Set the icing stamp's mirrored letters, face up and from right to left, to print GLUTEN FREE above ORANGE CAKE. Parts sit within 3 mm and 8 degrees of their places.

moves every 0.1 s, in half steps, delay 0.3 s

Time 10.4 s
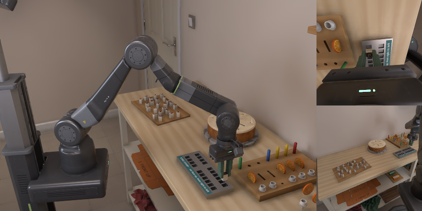C525 R553688491500600499406499465019e482578523

hold
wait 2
R497500503
R498500506
hold
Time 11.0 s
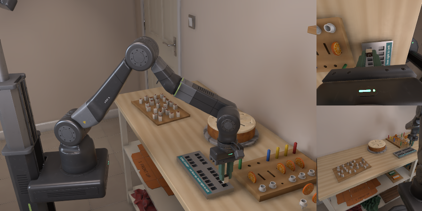C525 R553688490500600499406500465019e483578522

hold
hold
hold
hold
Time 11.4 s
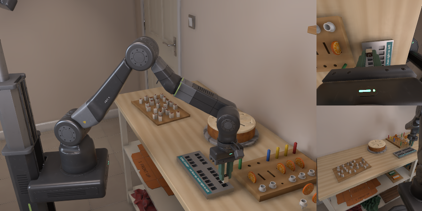C525 R553689491500600499406499465019e483578523

hold
R499500502
R499504502
R499508502
R499510502
R499510502
R499510502
R499510502501498498500
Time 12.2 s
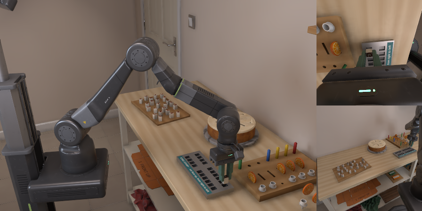C525 R553690491500600499406499465019e484579522

R497510500
R497510500500500500500
R499510502
R499512502
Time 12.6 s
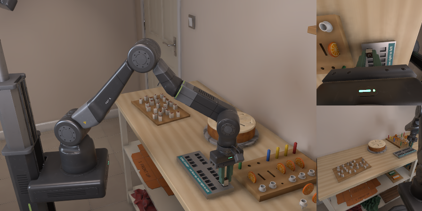C525 R553693491500600500407500464019e484580522

R497510500
R497506500
hold
R499498502
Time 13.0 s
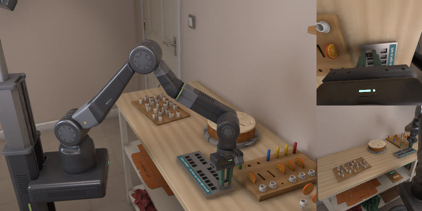C525 R553696491500600500406500465019e486581522

hold
R499498502500500500510
R499498502500500500508
hold
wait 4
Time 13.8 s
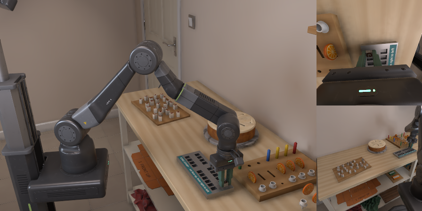C525 R553696491500600500406500465022e486581522

R497484503
R496466507
R487460534
R477468567
R469476599500502500500
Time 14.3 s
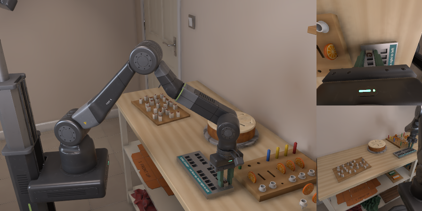C525 R553694491500600500406500465027e484580523

R463482618500504500500
R461486627500506500500
R461488627500506500500
R460490626500506500500
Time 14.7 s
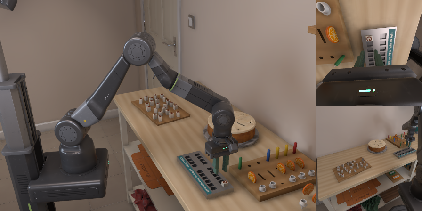C525 R548688507500600500406500466027e477572533

R460492626502506501500
R461492627503506500500
R461494627
R460496626500504500500
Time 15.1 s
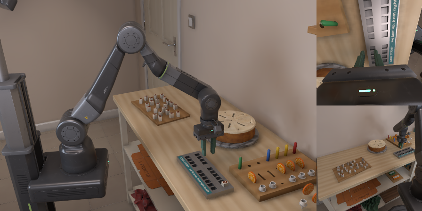C525 R541686534500600499405500470027e470566546

R460498626500506500500
R461498627502506501500
R463496625502506501500
R463498625503506500500
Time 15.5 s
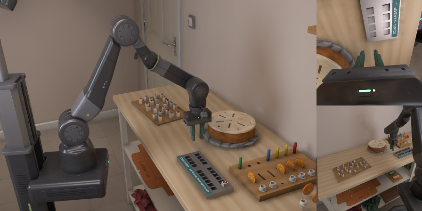C525 R533685562500600499404500473027e463564558

R460500626503506500500
R460500626
R461500624500504500500
R461502624500506500500
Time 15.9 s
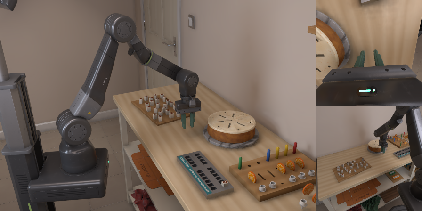C525 R525685589500600500402500478027e458565570

R461502624502506501500
R461502624503506500500
R461504624503506500500
R461506624502506501500
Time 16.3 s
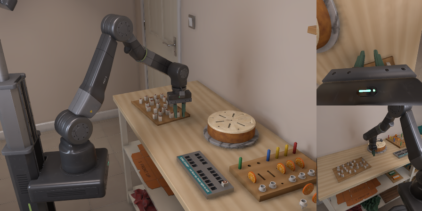C525 R517685616500600499402500482027e454568583

R462506623
R464506614501504498500
R466508602501504498500
R474510580
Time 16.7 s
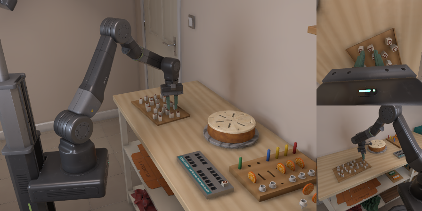C525 R509687644500600499401500486027e451575597

R483512554
R491508526
R495502509
hold
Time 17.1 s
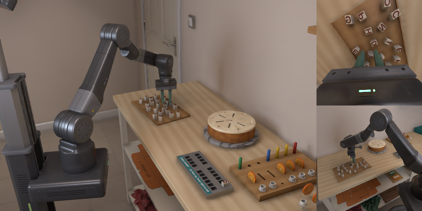C525 R503689664500600499401500488027e449582607

hold
hold
hold
R500498494
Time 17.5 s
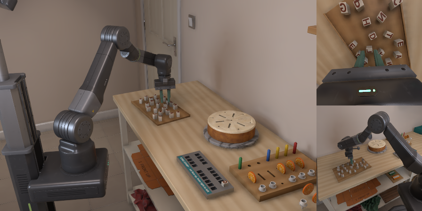C525 R503690666500600500401500488027e449583608

hold
R500498494
hold
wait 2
R498510499
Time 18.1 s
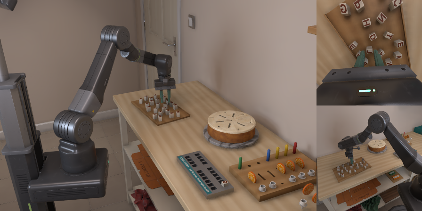C525 R503690666500600500401500488027e449583607

R497522500
R496526499
R497520497500500500486
R498510499
R498504499
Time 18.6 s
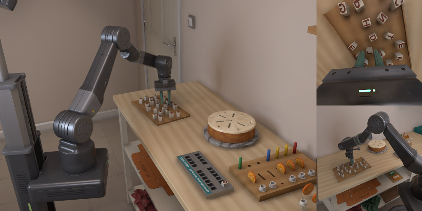C525 R503693666500600500401500488027e450584609

R498500499
hold
R500500497500500500493
hold
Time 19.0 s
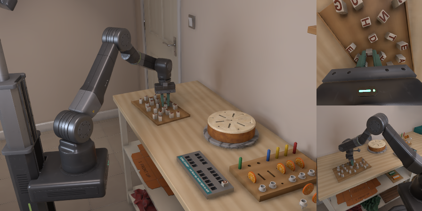C525 R502695666500600500401500488019e450585609

hold
R498500499
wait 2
R498478499
R498456496
R502446486
R507454470500504500500
R517468436500516500500
R526476407500528500500
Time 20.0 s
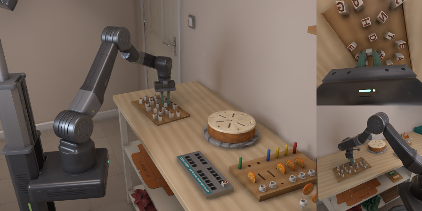C525 R502690666500600500401500488019e449582606

R533482386500546500500
R533484379500560500500
R535488375500564500500
R535490375500566500500
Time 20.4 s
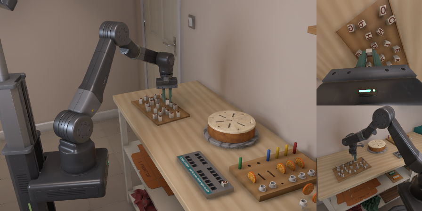C525 R507683651500600500400500503019e450573595

R535492378500566500500
R535492378497566500500
R535494375497566500500
R535496375500566500500
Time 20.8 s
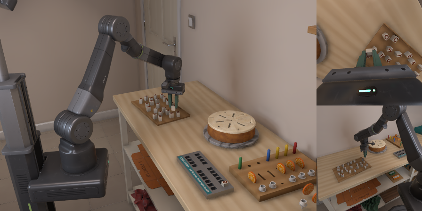C525 R514681624500600501413500549019e453566582

R533496376500566500500
R536496376498566499500
R536498376498566499500
R533498376500566500500
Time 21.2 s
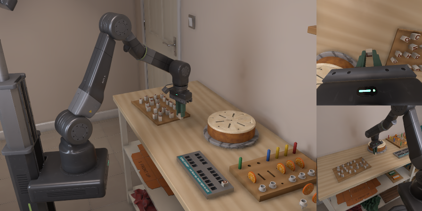C525 R522681598500600501447499585019e456563569

R533498376500566500500
R533500376497566500500
R535502378497566500500
R535502378498566499500
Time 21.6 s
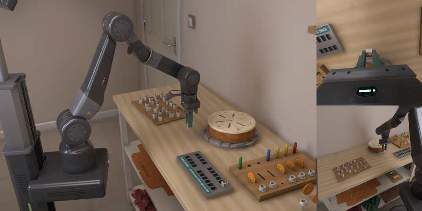C525 R530680572500600501494499600019e460562558

R536502376500566500500
R533504376500566500500
R535506378498564499500
R533506379498564499500
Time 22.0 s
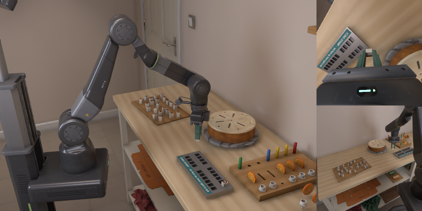C525 R537681545500600500542500591019e466564547

R533508379498564499500
R532512384498558499500
R528514398500542500500
R523514417500524500500
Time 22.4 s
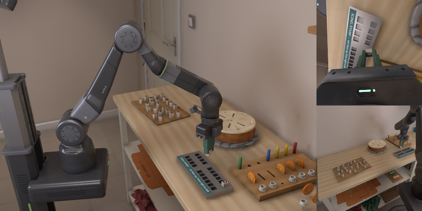C525 R545682519500600501580500560019e474569535

R514516446498512499500
R508516472
R502510491
hold
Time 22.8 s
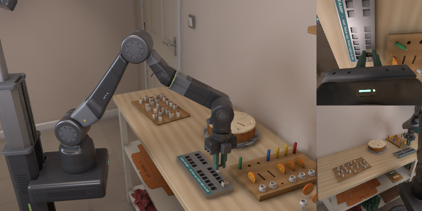C525 R551686498500600501593500536019e480575526

R497500500
hold
R499498502
hold
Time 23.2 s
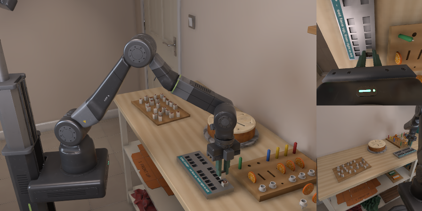C525 R551688496500600500593500536019e481576525

R499498504
R498498506
hold
hold
hold
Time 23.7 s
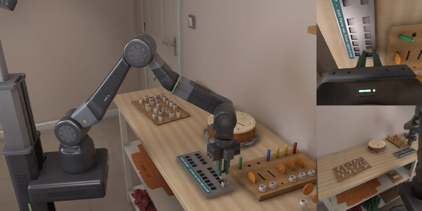C525 R551688497500600500593500536019e481576525

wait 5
R497498500
hold
hold
hold
R497502500
R497506500
R497510500
R497510500
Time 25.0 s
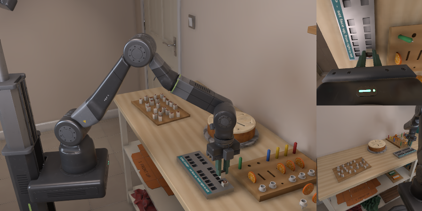C525 R551688497500600500593500536019e481576525

R499510502
R499510502
R499510502
R497510500
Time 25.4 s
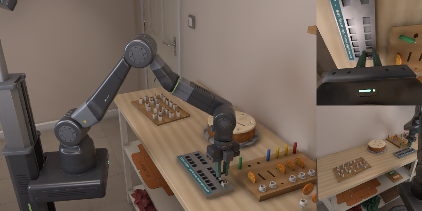C525 R551690496500600500593500536019e482577525

R497510500
R499510502
R499510502
R499510502
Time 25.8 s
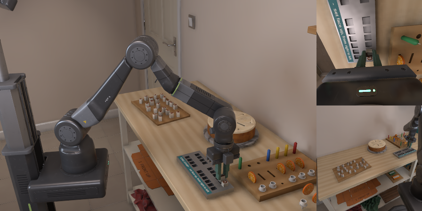C525 R551693496500600500593500536019e483578525

R497508500
R497504500
hold
R499498502
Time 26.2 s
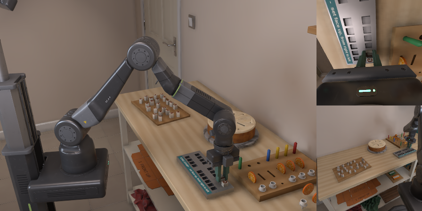C525 R551695496500600500593500536019e484579525

hold
R499498502500500500510
R499498502500500500508
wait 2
R499494502
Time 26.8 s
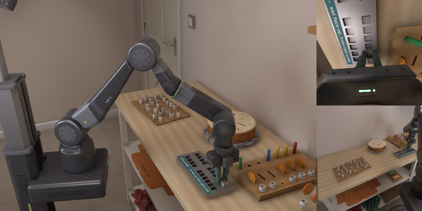C525 R551696496500600500593500536024e484579525

R499478502
R495464509
R487464534500498500500
R481474563500494500500
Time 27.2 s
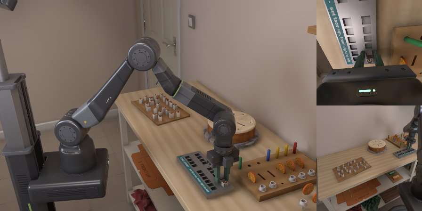C525 R551694497500600500593500536027e483578525

R476480594500488500500
R469484615500480500500
R465486622500474500500
R465488622500470500500
